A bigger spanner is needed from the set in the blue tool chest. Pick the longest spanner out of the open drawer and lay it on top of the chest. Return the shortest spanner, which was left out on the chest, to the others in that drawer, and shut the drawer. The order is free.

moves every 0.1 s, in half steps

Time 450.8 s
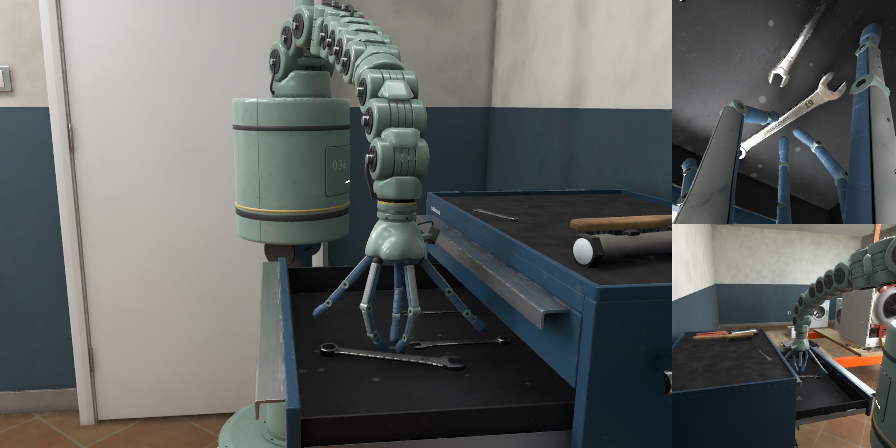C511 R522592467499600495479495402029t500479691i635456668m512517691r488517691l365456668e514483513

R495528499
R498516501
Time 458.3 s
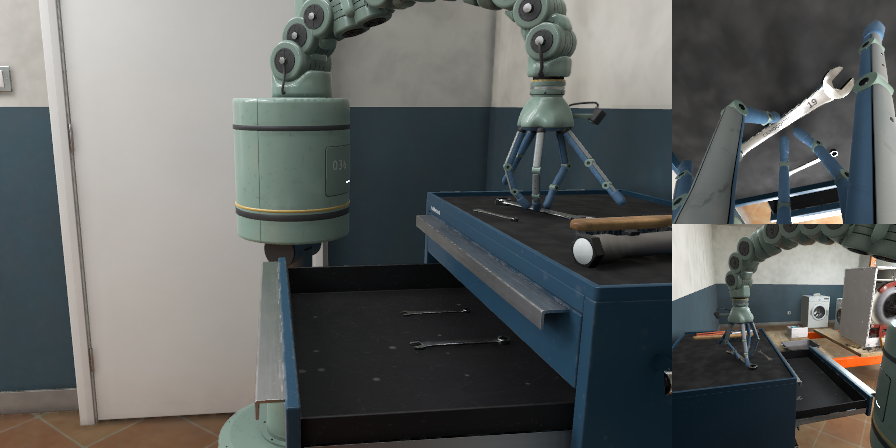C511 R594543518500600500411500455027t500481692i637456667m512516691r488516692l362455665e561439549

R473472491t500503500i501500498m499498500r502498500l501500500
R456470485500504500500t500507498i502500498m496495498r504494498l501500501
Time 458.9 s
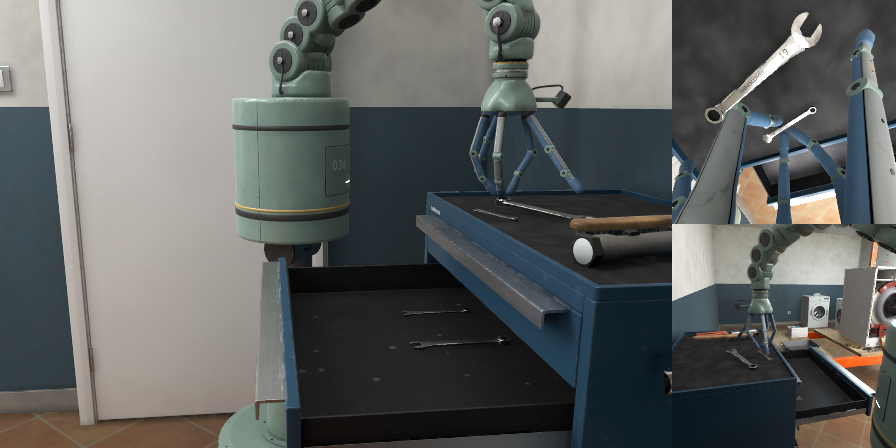C511 R574537512501600500409501460018t500485691i631457672m509512691r491512691l363455666e547427543

R467512492501502502500
Ri505498495
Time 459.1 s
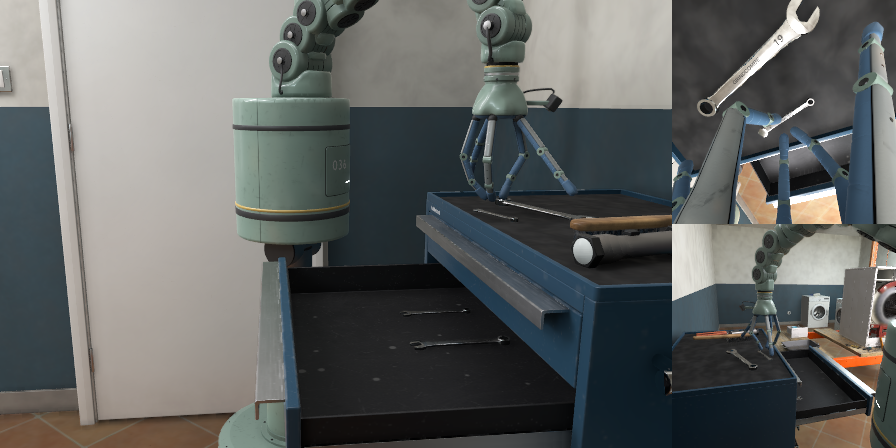C511 R571538511500600500408500460021t500483691i637455667m510513691r490513691l362455666e544427542

Ri502499498l499500500
hold
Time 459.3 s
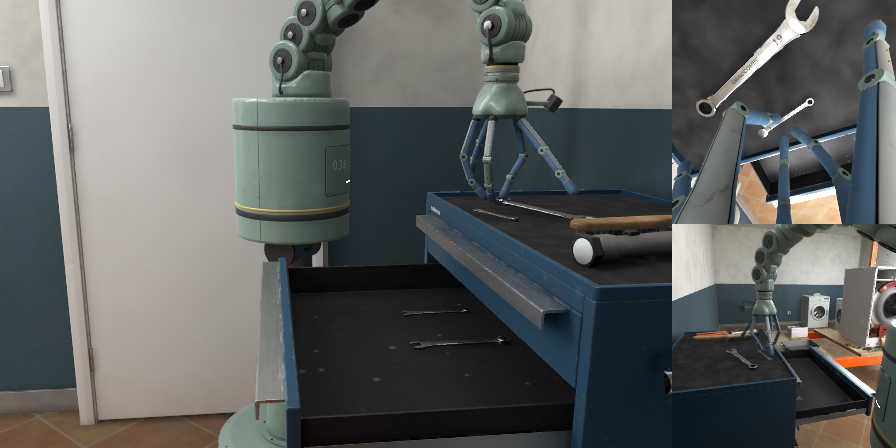C511 R571538511500600500408500460021t500483691i638455666m510513691r490513691l361455665e544427542

hold
R499516498500502500500
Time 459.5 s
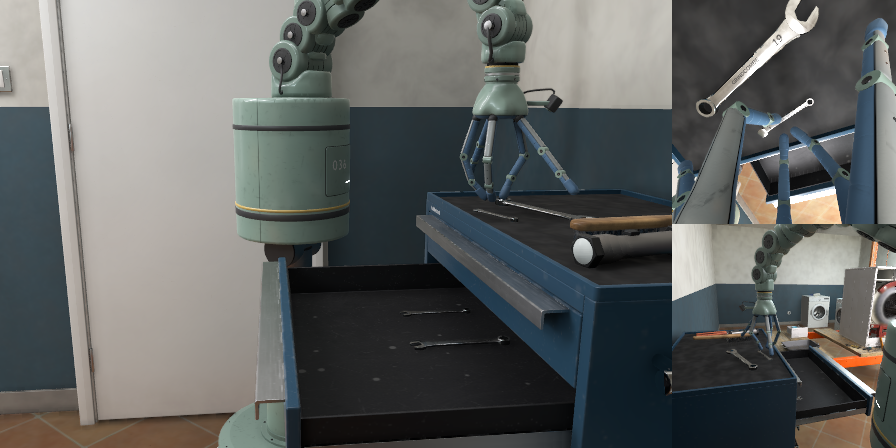C511 R572539511500600500408500460021t500483691i638455666m510513691r490513691l361455665e544427542

R499532498
R499536498500502500500
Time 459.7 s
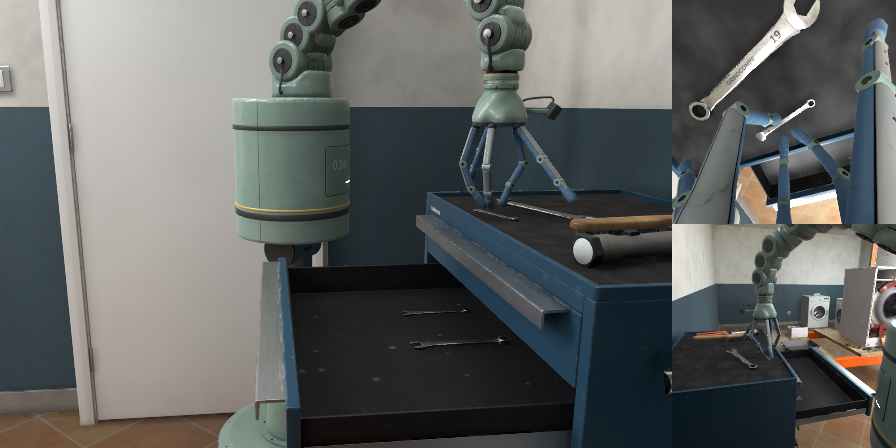C511 R571542511500600500408500461021t500483691i638455666m510513691r490513691l361455665e545430541

R500528500
R500514500
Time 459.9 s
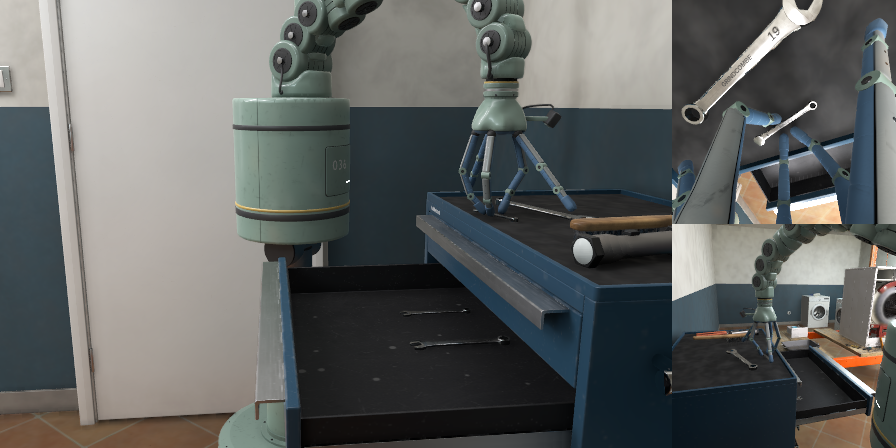C511 R571545511500600500408500461021t500483691i638455666m510513691r490513691l361455665e545432541

hold
Rt500502500m499498500r501498500
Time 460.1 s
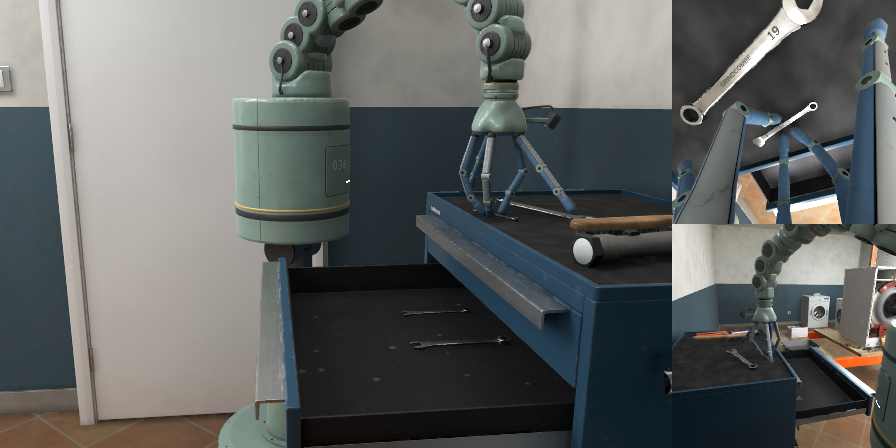C511 R571546511500600500408500461021t500483691i638455666m510513691r490513691l361455665e545433541

Rt500504500m498497500r503496500
Rt500504500m498497500
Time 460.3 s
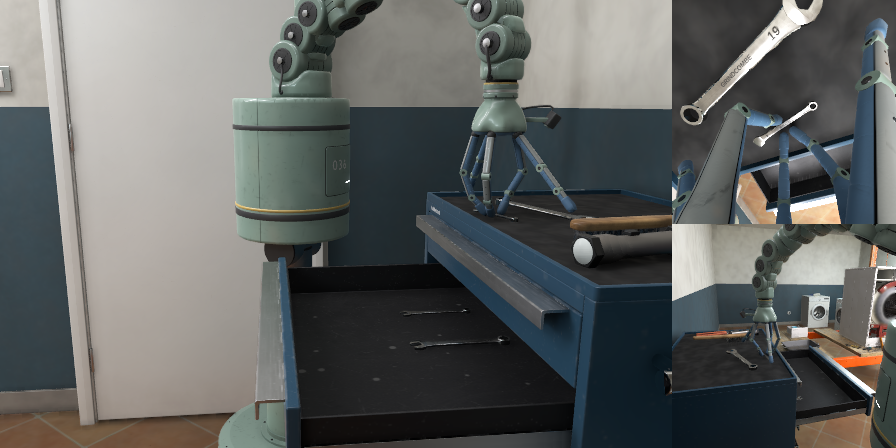C511 R571545511500600500408500461015t500486691i638455666m508511691r492511691l361455665e545433541

Rt500504500m498497500r503496500
Rt500504500m498497500r503496500
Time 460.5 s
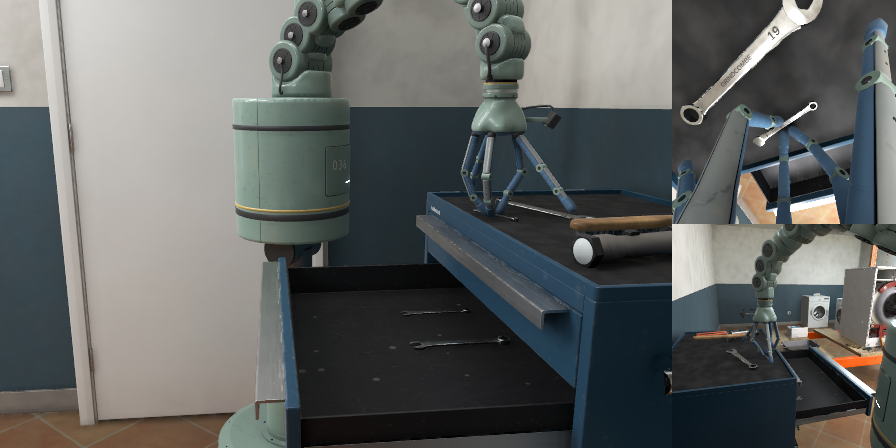C511 R571545511500600500408500461010t500488691i638455666m507510691r494509691l361455665e545433541

Rt500504500m498497500r503496500
Rt500504500m497497500r503496500
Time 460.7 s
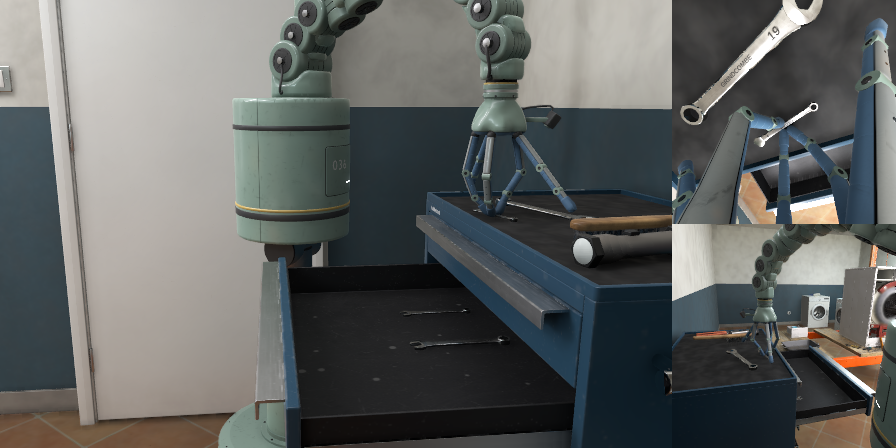C511 R571545511500600500408500461006t500491691i638455666m506508691r495507692l361455665e545432541

Rt500504500m497496500r503496500
Rt500499500m497496500r500499500
Rt500499500m496495500
Rt500504498m497496498r503495498
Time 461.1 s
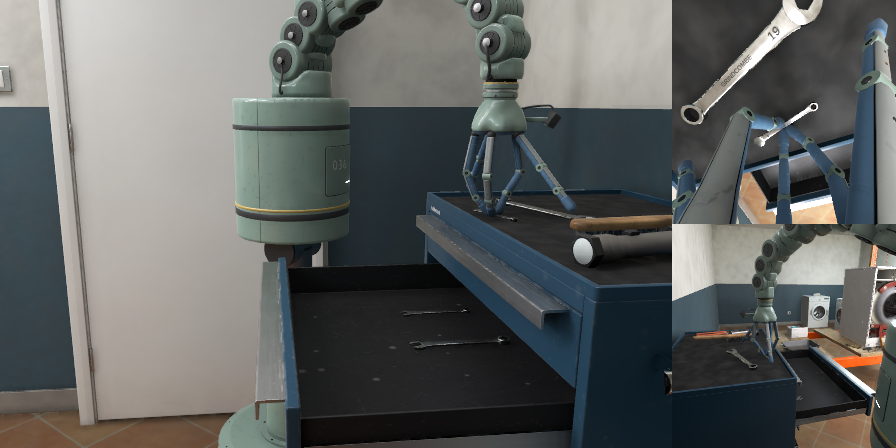C511 R571545511500600500408500461005t500491692i638455666m505507693r495506692l361455665e545432541

Rt500509497i497501502m495494496r506492496l503501502
Ri496501504l505502504
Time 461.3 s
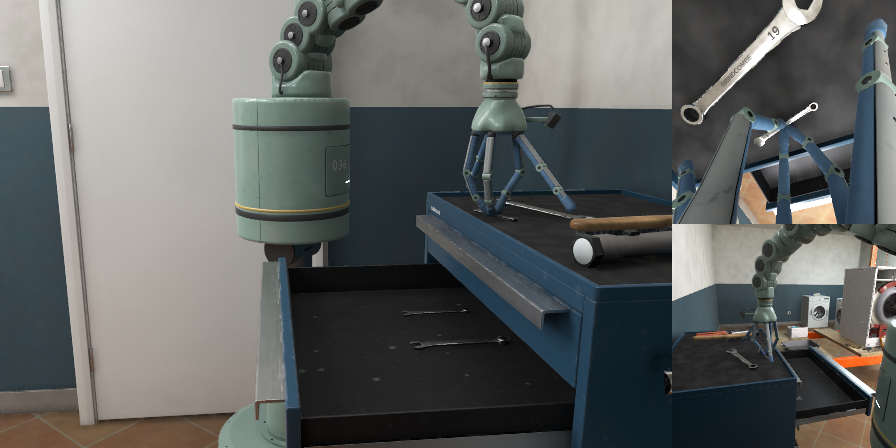C511 R571545511500600500408500461001t500495690i637455667m505506692r496506692l363455667e545432541

Rt500506498i495502504l505502504
R500500500t500506497i492503507m495493496r506492496l508502506
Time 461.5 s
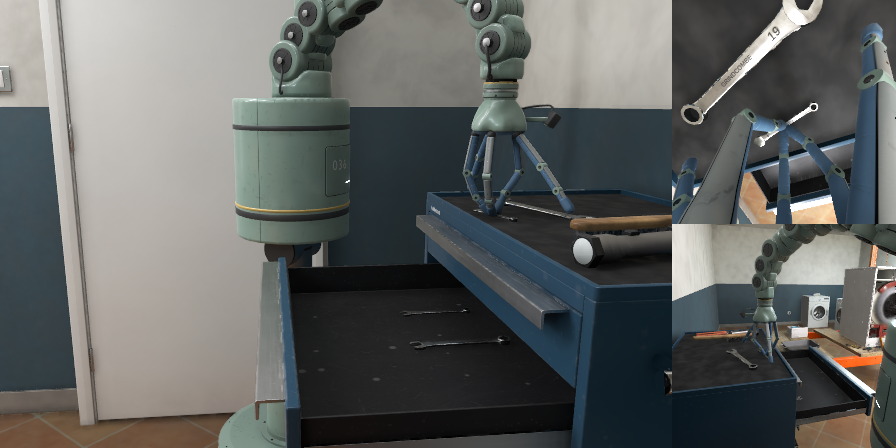C511 R571545511500600500408500461000t500495690i634456669m504506692r496506692l366457669e545432541

R500496500t500507497r506491496l508502506
R500490500t500508496i492503506m494492495r507490495l507502506
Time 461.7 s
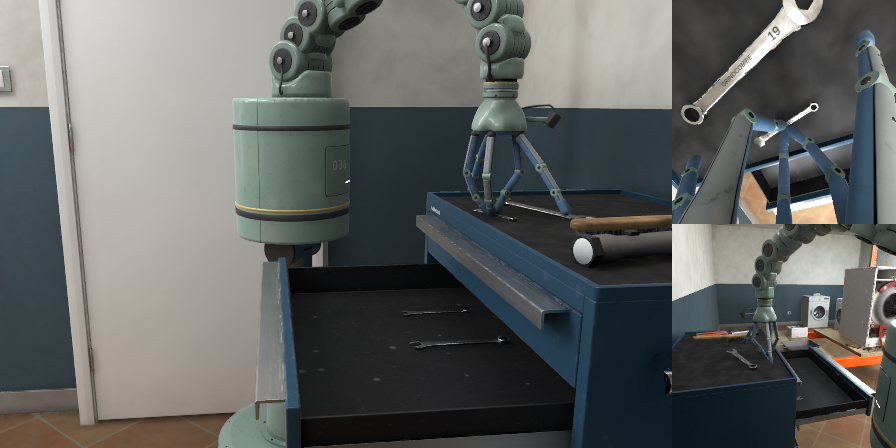C511 R571545511500600500408500461000t500496690i629458674m504506692r496506692l372458674e545432541

R500484500t500510496i494502504m493491495r508489495l506502505
R500478500t500511495i494502504m493490495r508489494l508503506
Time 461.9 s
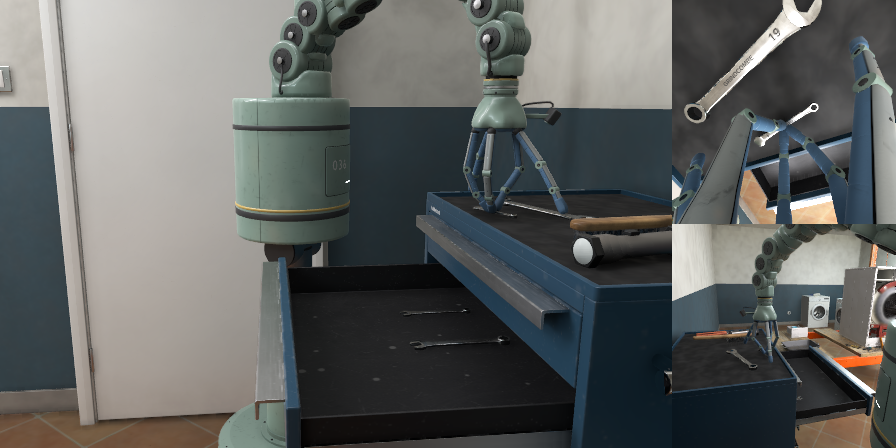C511 R571544511500600500408500461000t500496690i625459677m504506691r496506692l374459676e545431541

R500470500t500512495i492502505m492489495r509488494l508502505
R499466498t500513494i492503505m491488494r509487493l507502504
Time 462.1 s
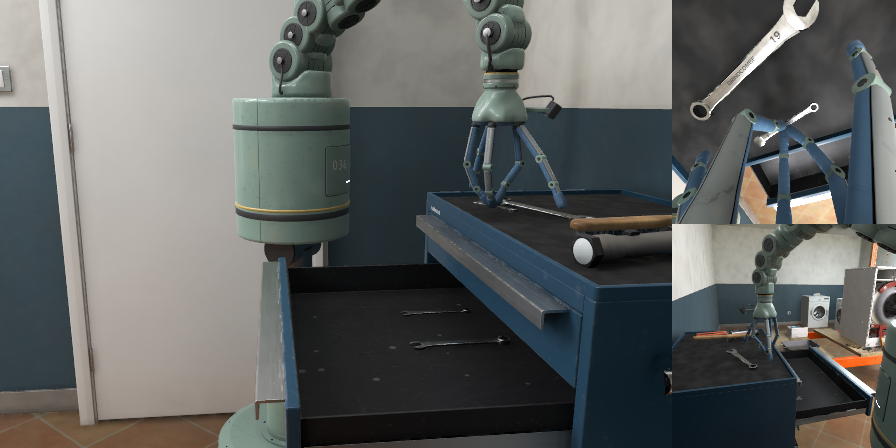C511 R571540511500600500408500461000t500496690i620461680m504506692r496505692l381461680e544429541

R499476498t500514493i492502505m491487493r510486492l506502504
Rt500515493i494502503r511485492l506502504
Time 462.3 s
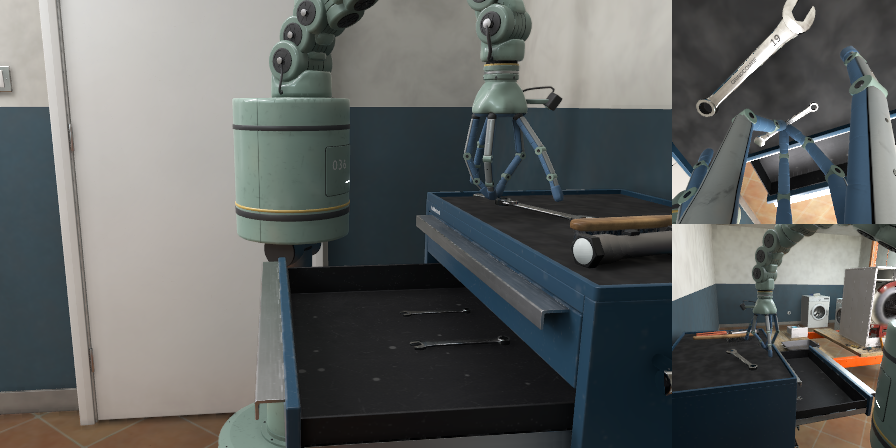C511 R571537511500600500408500461000t500496690i615463683m504506692r496505692l385462683e544427542

Rt500516492i495502503m490486492r511485491l506502503
Rt500517492i495502503m489485492r512484491l505502502
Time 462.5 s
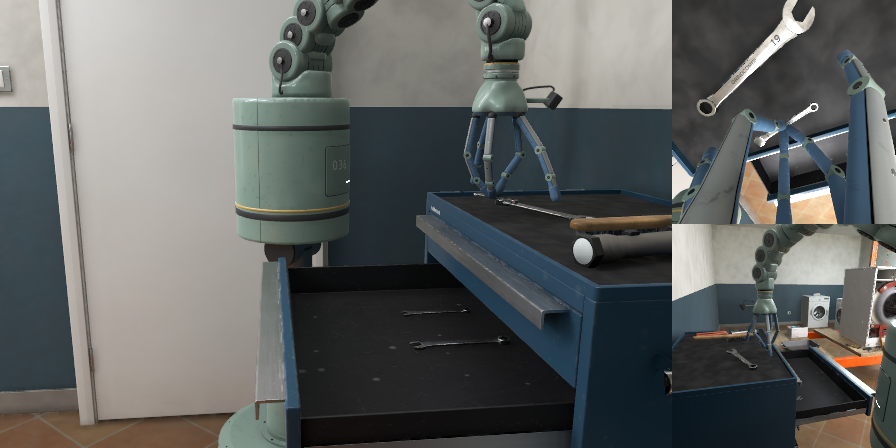C511 R571537511500600500408500461000t500496690i611464685m504506692r496505692l389464685e544427542

Rt500518491i495502503m489484491r512483490l505502502
R493492500500498500500i495502502l505501502
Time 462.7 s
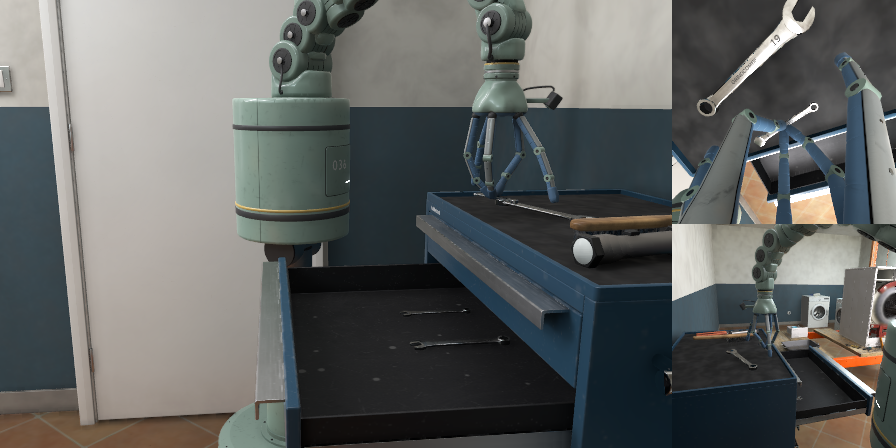C511 R571537511500600500408500461000t500496690i609465686m504506692r496505692l391465686e544427542

R479478496500494500500i496501502l504501502
R450474491500486500500i497501501l503501502
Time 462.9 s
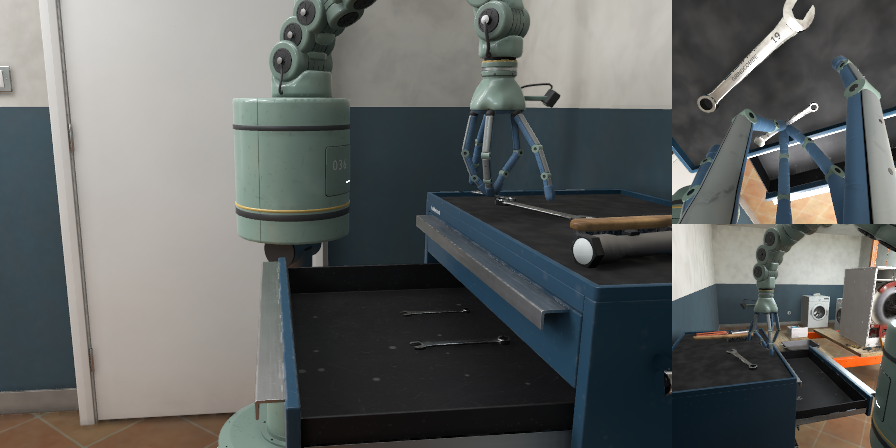C511 R569535510500600500409500459000t500496690i605466688m504506692r496505692l395466688e542425542

R418482485501478502500
R394496483501470502500l502501501
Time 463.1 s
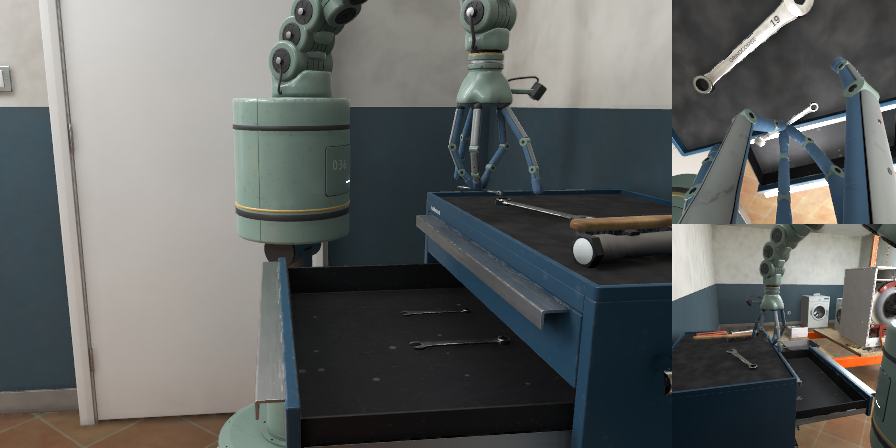C511 R564533509500600500411500455000t500496690i604466689m504506692r496505692l396466688e535421540

R381508479499466503500
R375520480499464503500
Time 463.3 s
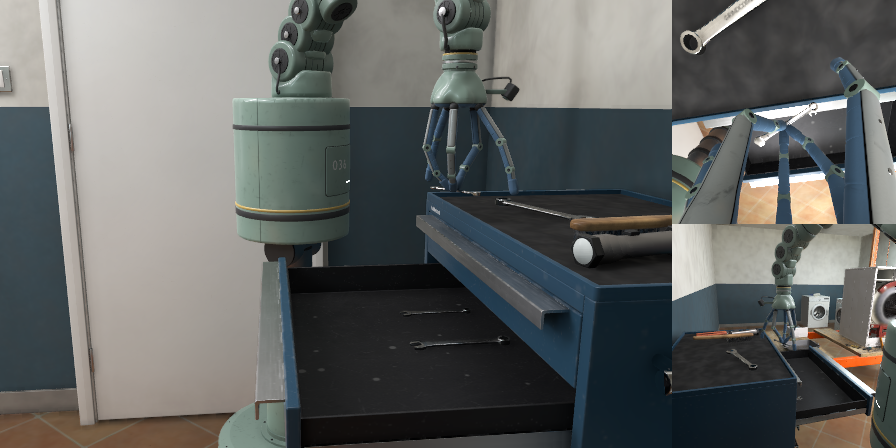C511 R549534507500600500418499442000t500496690i603467689m504506692r496505692l398467689e526419537

R374528478501464502500
R377536479502464503500
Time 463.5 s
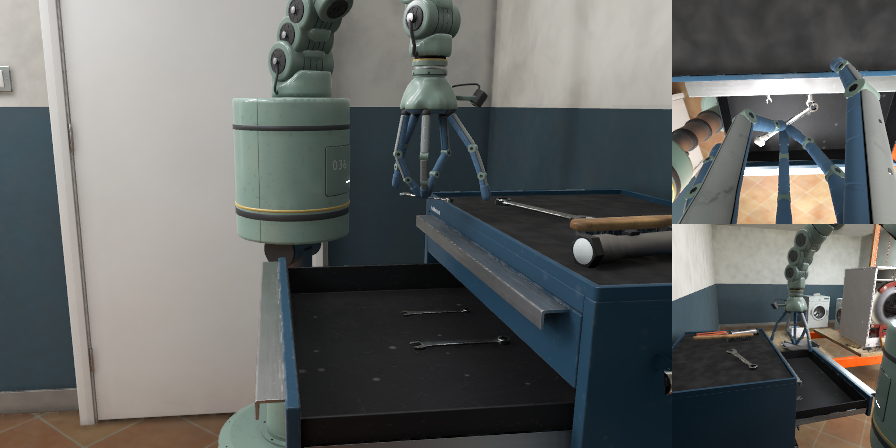C511 R536537505499600500427499432000t500496690i603467689m504506692r496505692l398467689e516419534

R383546478500462504500
R389558479500460504500
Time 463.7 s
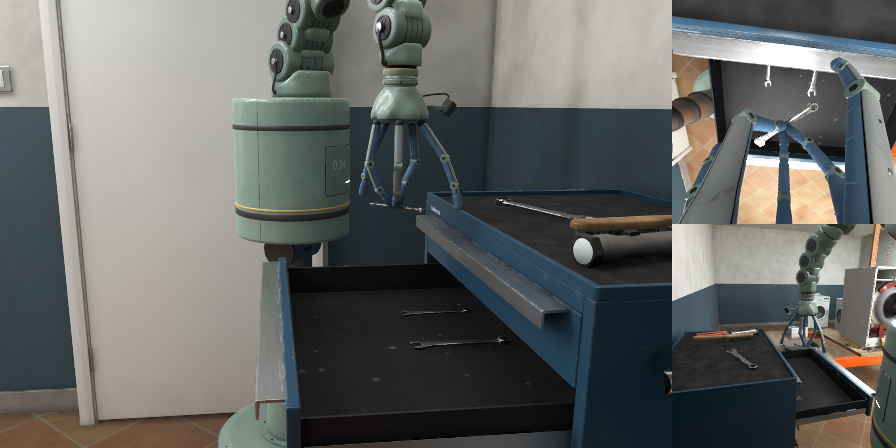C511 R523542502499600500437499422000t500496690i603467689m504506692r496505692l398467689e507422531

R394568480502458503500
R411576481502458503500
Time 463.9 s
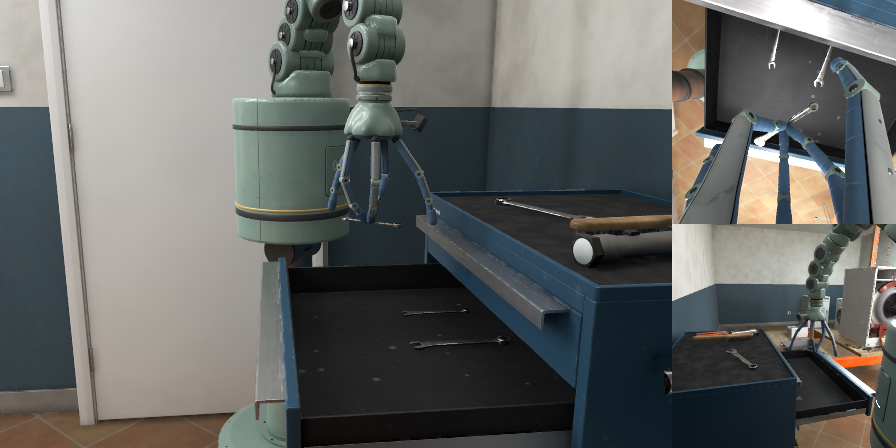C511 R515547501498600500446499416000t500496690i603467689m504506692r496505692l398467689e499427527

R438582484501458506500
R474584488501458506500
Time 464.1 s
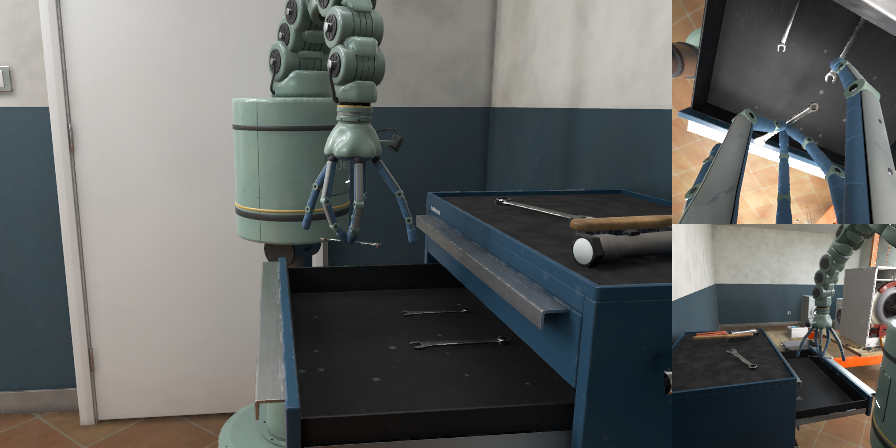C511 R505557499496600501463499407000t500496690i603467689m504506692r496505692l398467689e496434524

R507590496500456504500
R537592499501458502500
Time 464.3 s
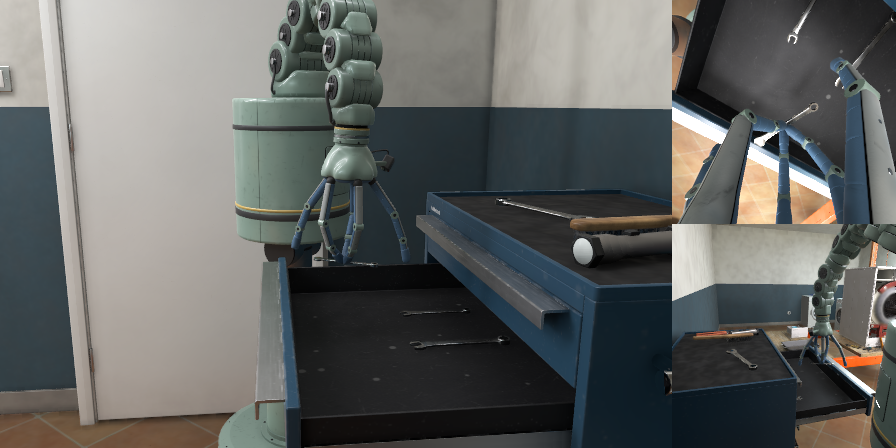C511 R504566498495600501478500402000t500496690i603467689m504506692r496505692l398467689e499443522

R557592501500462500500
R562584502498468497500
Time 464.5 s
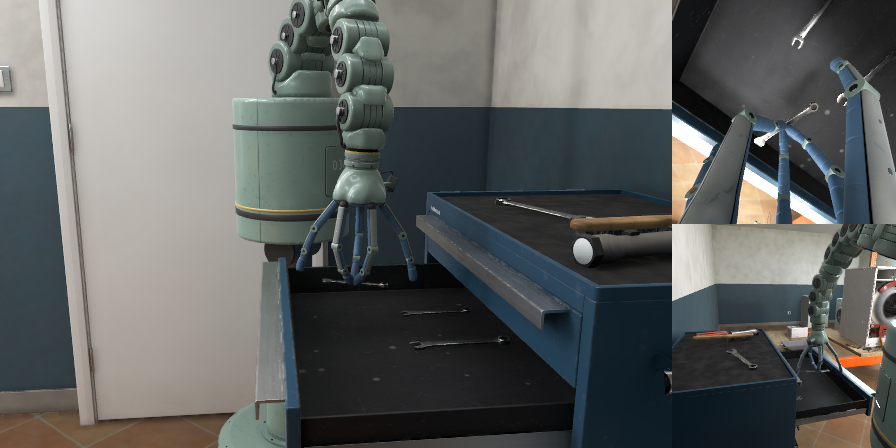C511 R509576498494600502492501400000t500496690i603467689m504506692r496505692l398467689e506452521

R557572505497476495500
R546562502499482494500
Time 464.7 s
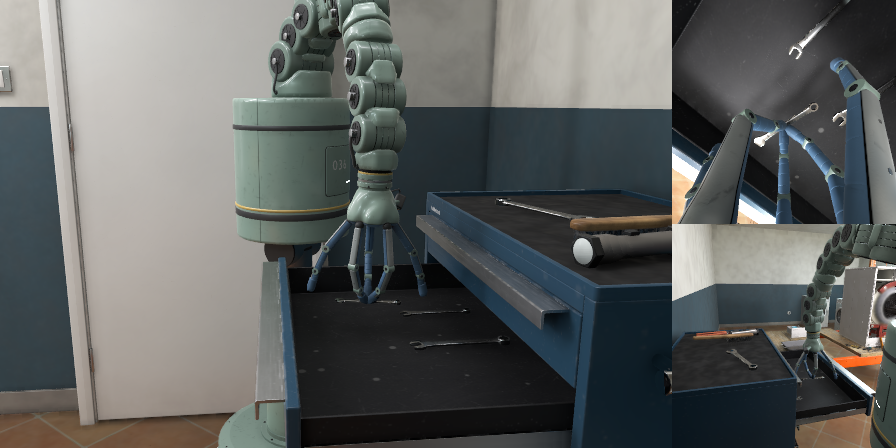C511 R515584498496600501501501400000t500496690i603467689m504506692r496505692l398467689e512459521

R540556501499482494500
R528548504499486494500
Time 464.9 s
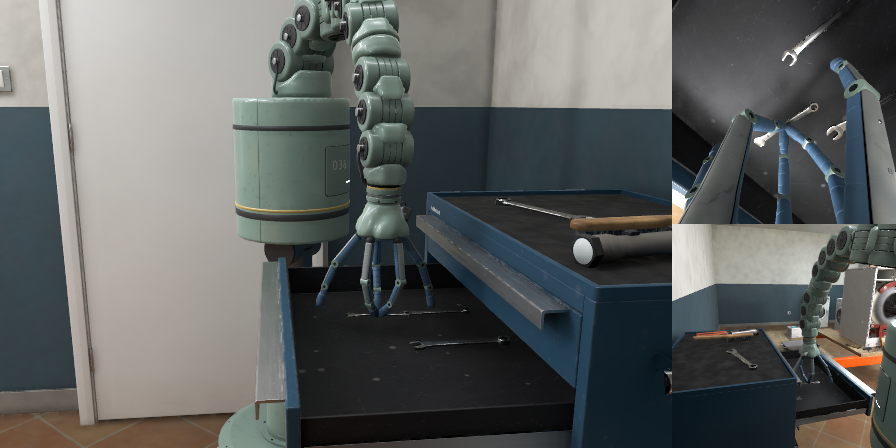C511 R519589498497600501506501400000t500496690i603467689m504506692r496505692l398467689e515465521

R518532503499492494500
R508520502
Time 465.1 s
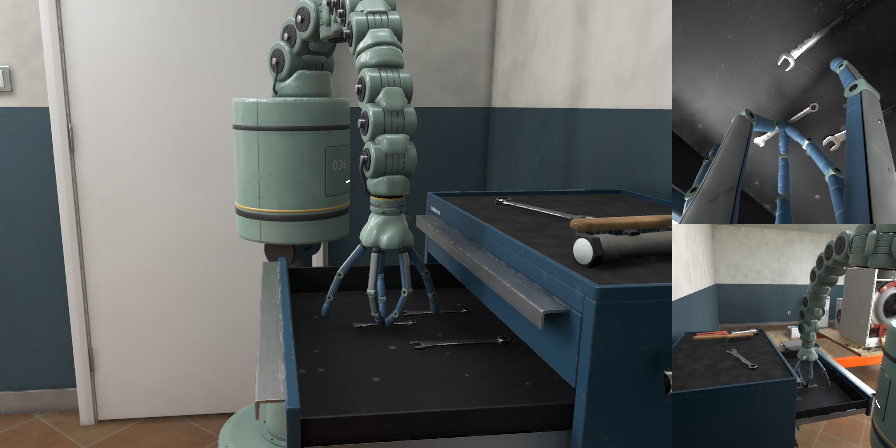C511 R522594499499600500511500401000t500496690i603467689m504506692r496505692l398467689e517468521

R503510501499498498500
R502504499t500516492i503499499m490486492r511485491l496499498
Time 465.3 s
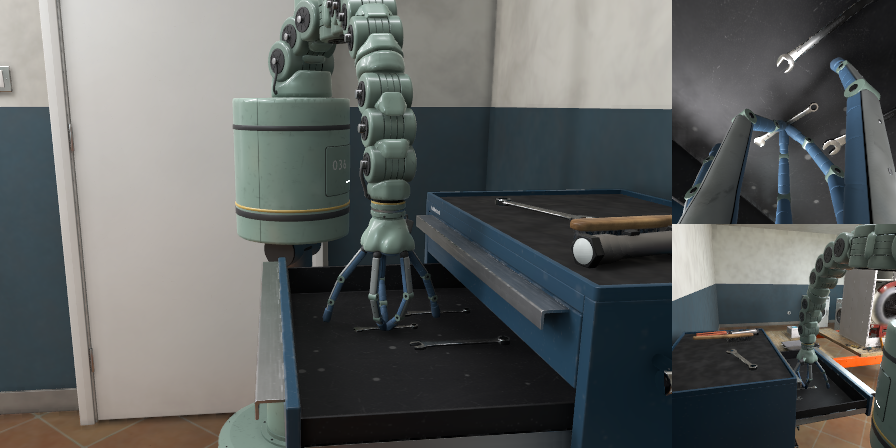C511 R522595499500600500512500401000t500496690i603467689m504506692r496505692l398467689e517470521

Rt500505496i516495492m496495495r504494495l483495491
Rt500492500i524492485m503504499r497504499l474491484
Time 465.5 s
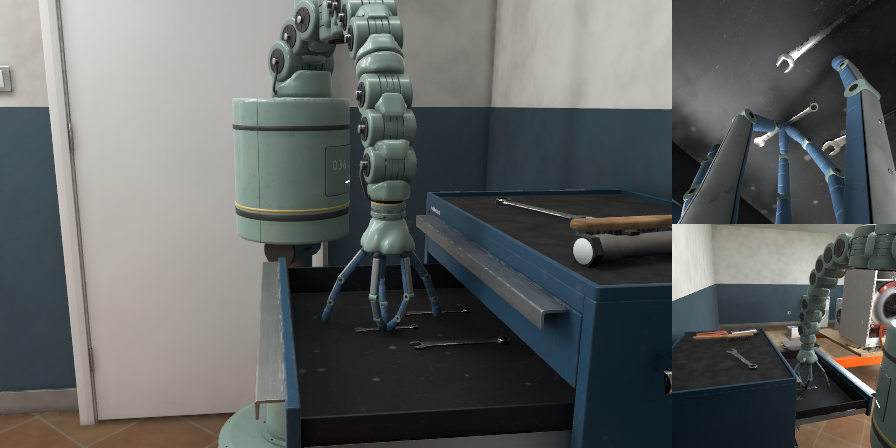C511 R522596499500600500512500401000t500496690i609465687m504506691r496505692l392465686e517470521

Rt500488501i529491479m506508500r494508500l477492485
Rt500487503i520493484l483494487
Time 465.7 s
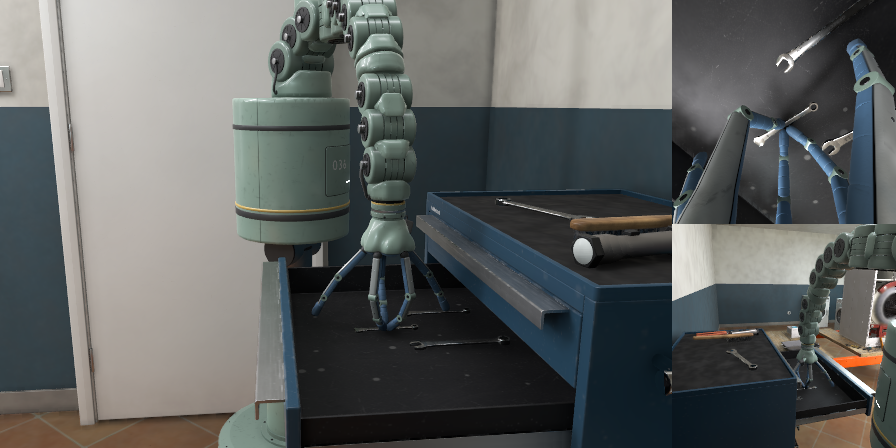C511 R522595499500600500512500401010t500489690i627459674m507510691r493509691l373459675e517470521

Rt500494502i510497493m503504501l489496491
Ri503499497
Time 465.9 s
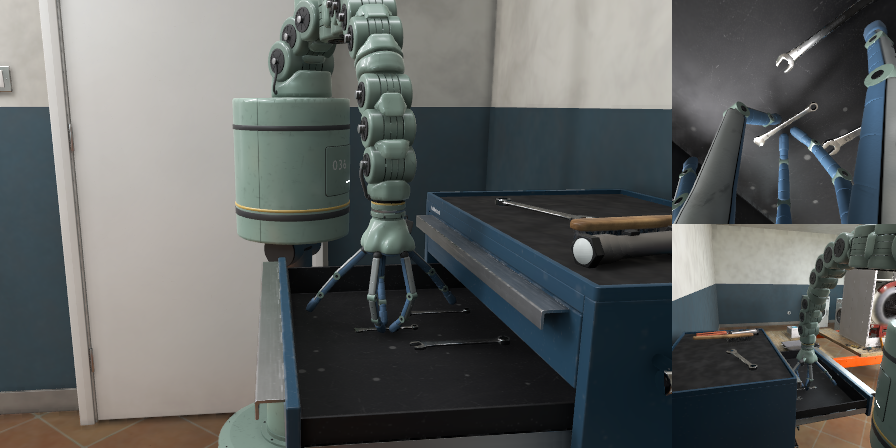C511 R522595499500600500512500401020t500483691i637456667m510513691r491513691l367457670e517470521

Rl497499497
Ri501500499
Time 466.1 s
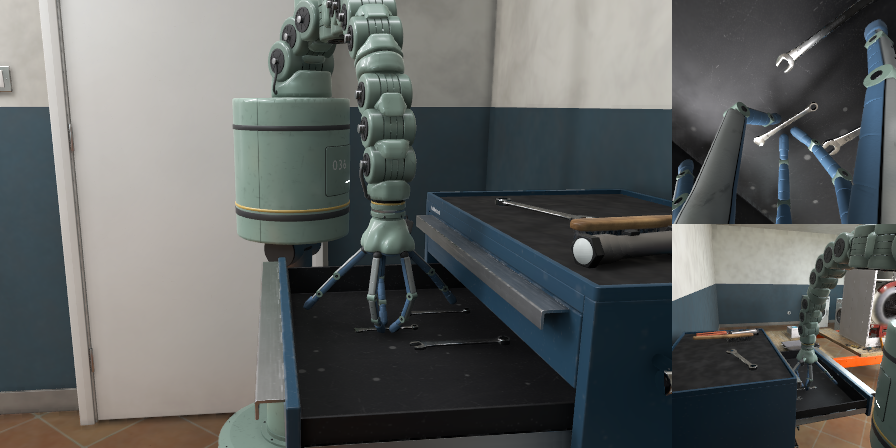C511 R522595499500600500512500401022t500483692i637455666m510514691r490513692l362455666e517470521

hold
hold
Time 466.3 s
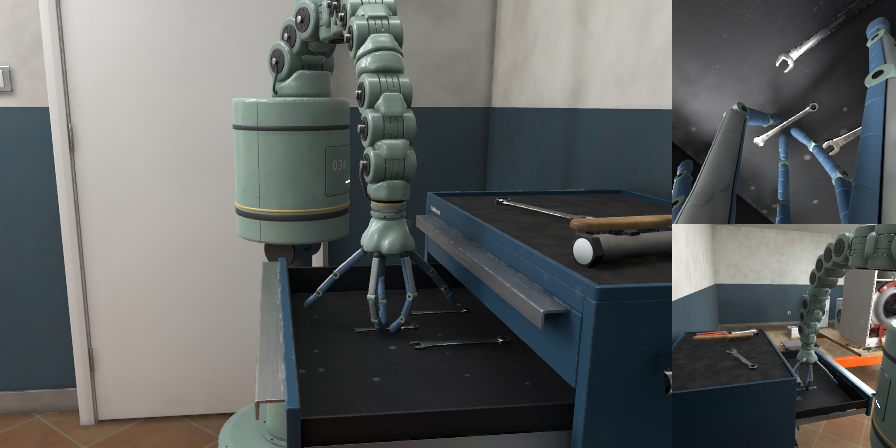C511 R522595499500600500512500401022t500483692i639455665m510514692r490513692l362455665e517470521

R497488499500498500500
R495476499500494500500
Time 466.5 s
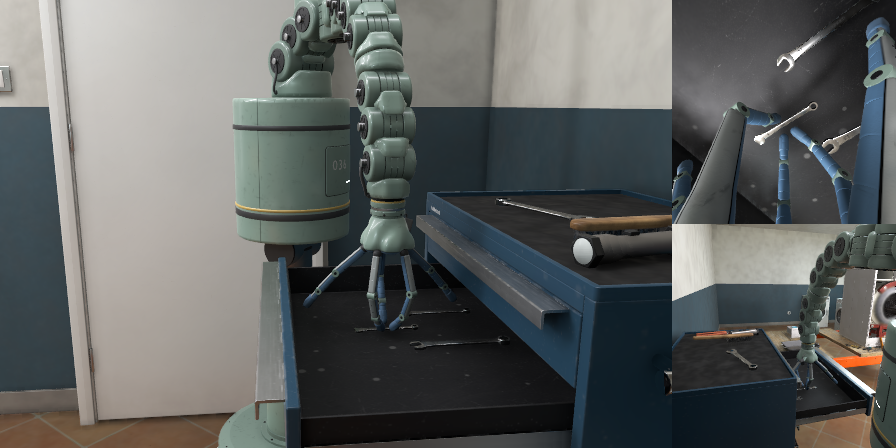C511 R522595499500600500512500401022t500483692i638455665m510514692r490513692l362455665e516469521

R491460496500486500500
R485450498500480500500
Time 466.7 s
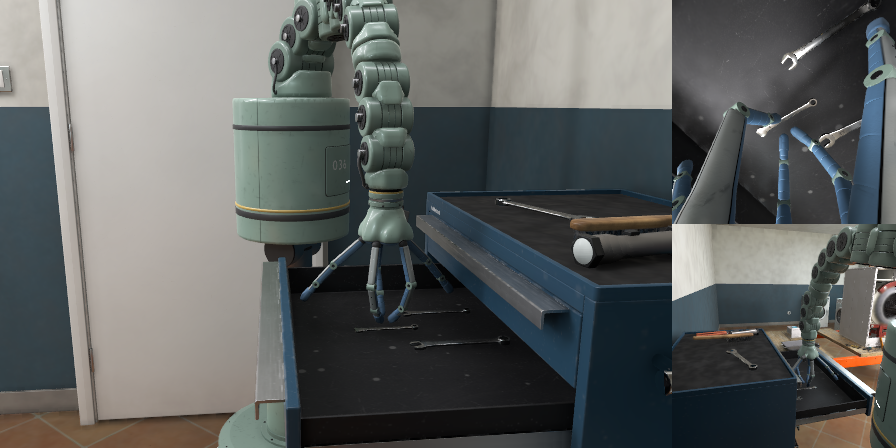C511 R521589498500600499519499402022t500483692i638455665m510514692r490513692l362455665e515465521

R479438496500472500500
R473432493501468497500
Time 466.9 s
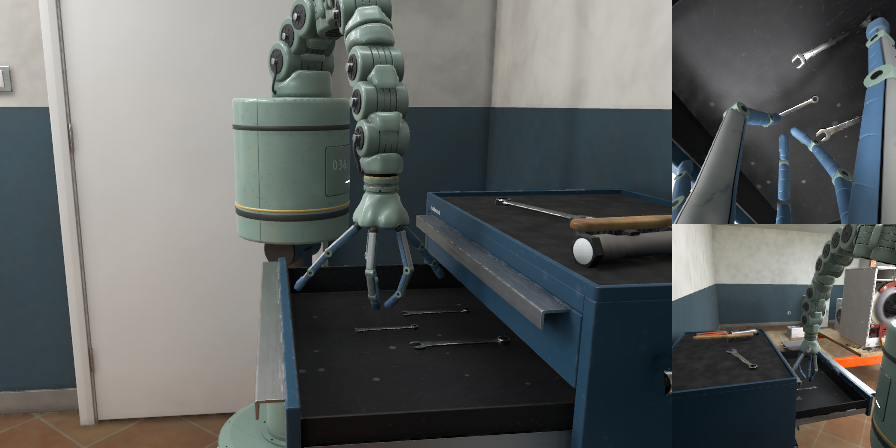C511 R518582498501600499529499404022t500483692i638455665m510514692r490513692l362455665e512459521

R453438489501460495500
R431446486501452490500
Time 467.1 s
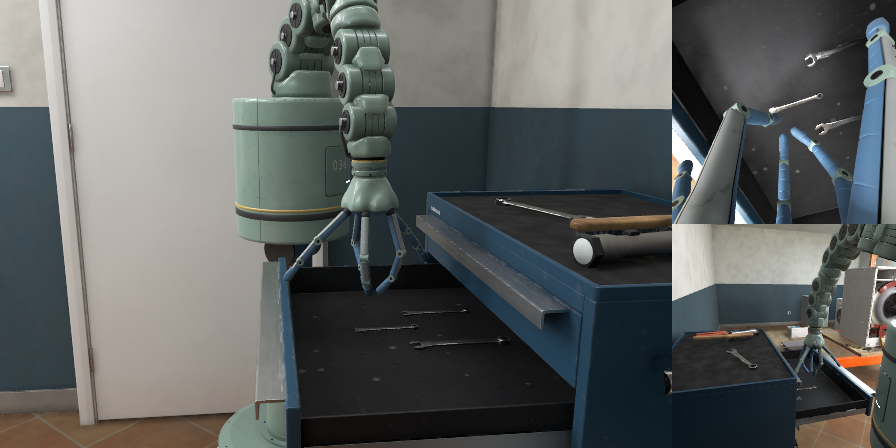C511 R515577496503600499539498408022t500483692i638455665m510514692r490513692l362455665e505452520

R407460486501446486500
R394472480498442482500
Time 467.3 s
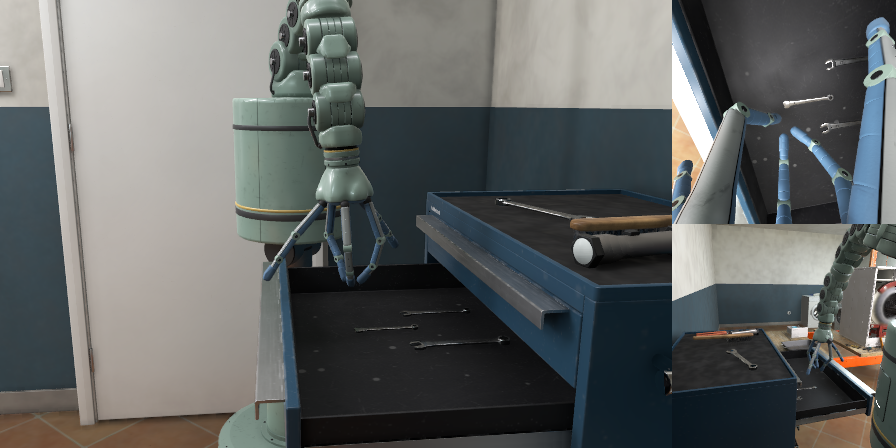C511 R503572495510600500560494420022t500483692i638455665m510514692r490513692l362455665e493448520

R387484480496440482500
R384492479493440481500
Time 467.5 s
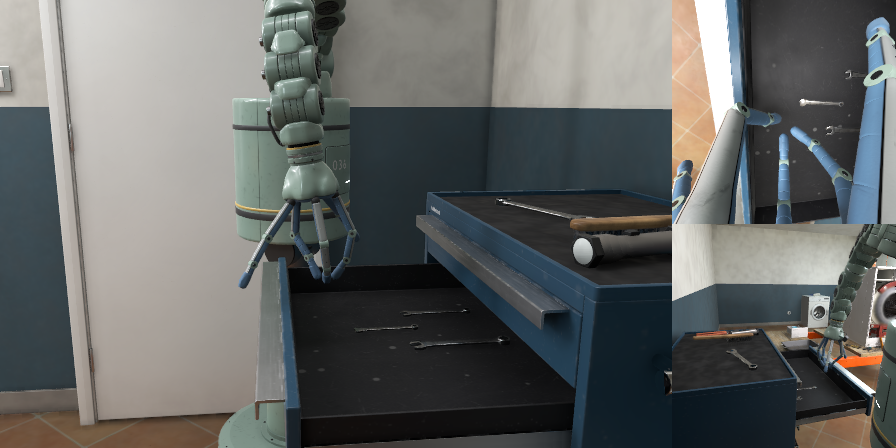C511 R492570493517599501575488435022t500483692i638455665m510514692r490513692l362455665e479448520

R384498482492440479500
R383504478490440480500
